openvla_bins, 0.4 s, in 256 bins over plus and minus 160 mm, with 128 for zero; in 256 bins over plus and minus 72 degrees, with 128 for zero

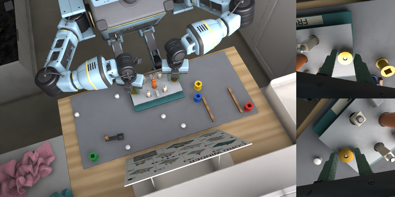R -67 -34 1152, 9 45 89, 97 16 -18, 37. L 122 -93 1166, 7 46 89, 100 0 -8, 37. Base. Camera 1062, -8 -45 -89

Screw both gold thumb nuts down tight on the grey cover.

128 128 128 120 88 50 86 128 128 128 121 88 50 86 128 128 128
